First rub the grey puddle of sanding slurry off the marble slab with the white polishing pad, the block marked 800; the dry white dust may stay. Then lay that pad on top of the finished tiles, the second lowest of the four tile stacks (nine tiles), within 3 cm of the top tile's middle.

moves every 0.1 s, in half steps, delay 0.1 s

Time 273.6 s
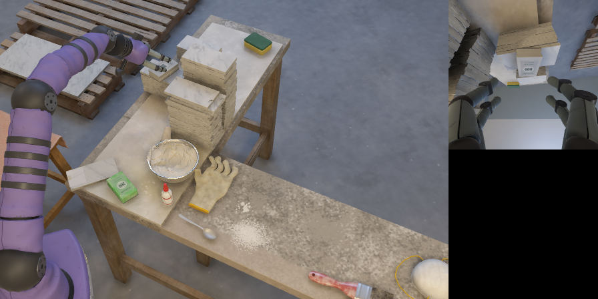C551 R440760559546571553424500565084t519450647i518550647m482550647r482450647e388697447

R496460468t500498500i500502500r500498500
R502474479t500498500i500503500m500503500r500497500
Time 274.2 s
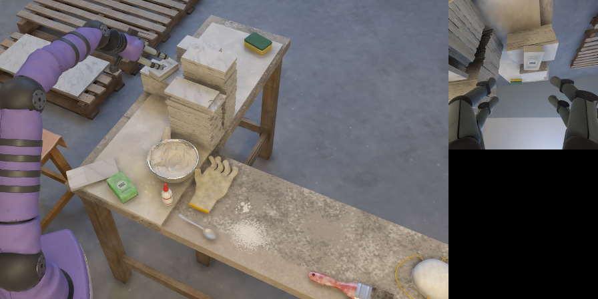C551 R440753553546572552425500566090t519447647i518553647m482553647r482447647e388691442

hold
hold
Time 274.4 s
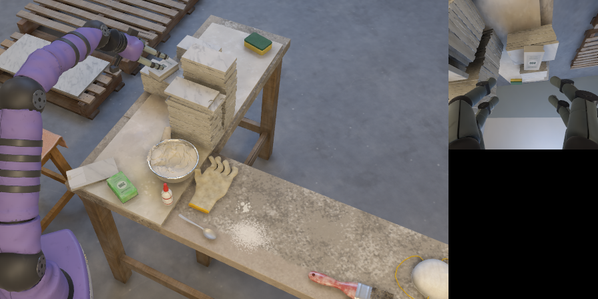C551 R440753553546572552425500566090t519447647i518553647m482553647r482447647e388691442

hold
R493498500
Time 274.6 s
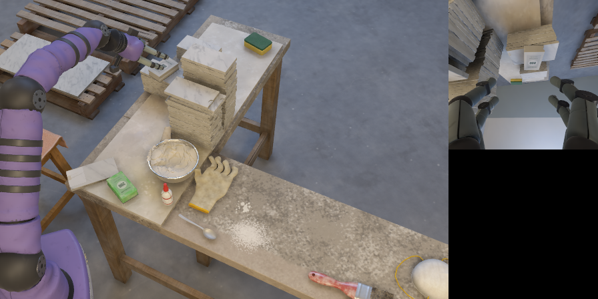C551 R440753553546572552425500566090t519447647i518553647m482553647r482447647e388691443

hold
hold
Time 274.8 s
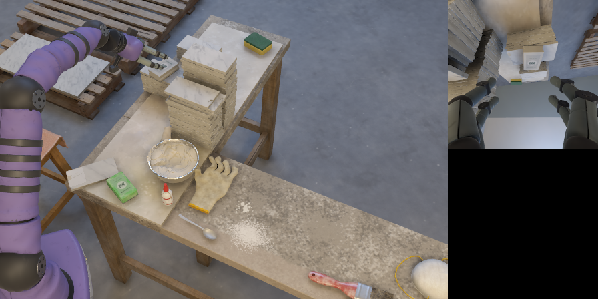C551 R439753554546572552425500566090t519447647i518553647m482553647r482447647e387691442

hold
hold
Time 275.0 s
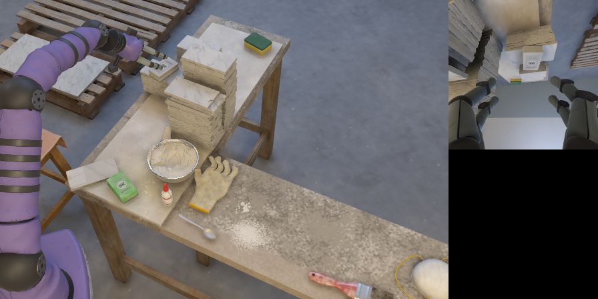C551 R439753553546572552425500566090t519447647i518553647m482553647r482447647e387691442

hold
hold
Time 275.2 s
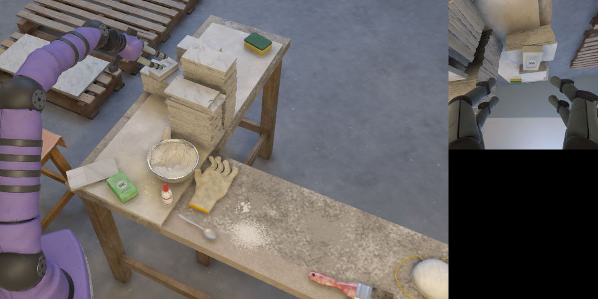C551 R440753554546572552425500566090t519447647i518553647m482553647r482447647e387691442

hold
R500500500
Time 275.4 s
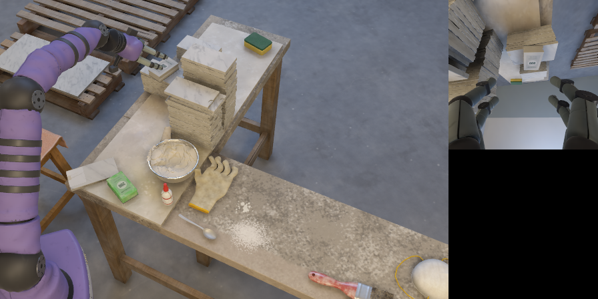C551 R440753553546572552425500566090t519447647i518553647m482553647r482447647e387691442

R498500501
hold
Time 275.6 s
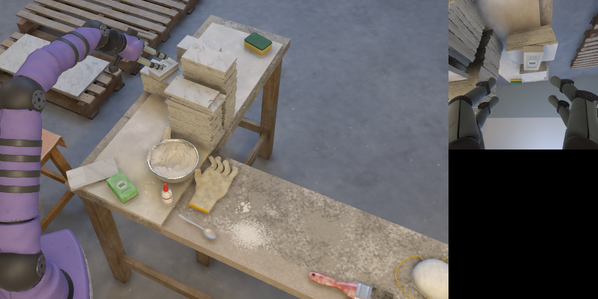C551 R440753553546572552425500566090t519447647i518553647m482553647r482447647e387691442

R498500501
hold
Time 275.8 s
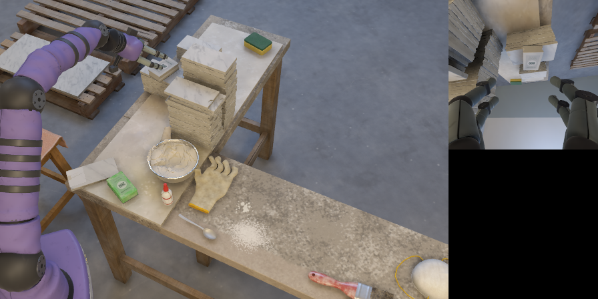C551 R439753554546572552425500566090t519447647i518553647m482553647r482447647e387691442

hold
hold
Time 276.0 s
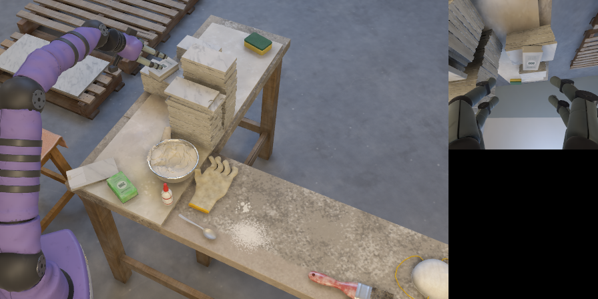C551 R439753554546572553425500566090t519447647i518553647m482553647r482447647e387691443

hold
hold
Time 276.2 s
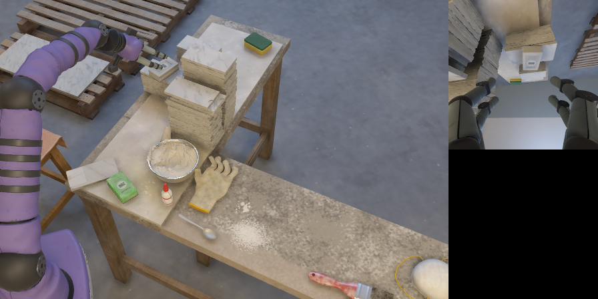C551 R439753554546572553425500566090t519447647i518553647m482553647r482447647e387691443

hold
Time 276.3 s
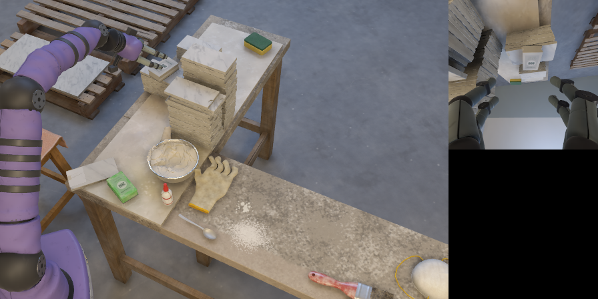C551 R439753554546572553425500566090t519447647i518553647m482553647r482447647e387691443

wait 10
R498498497
R503500498
R506500498
hold
R502498499
R500498500
done
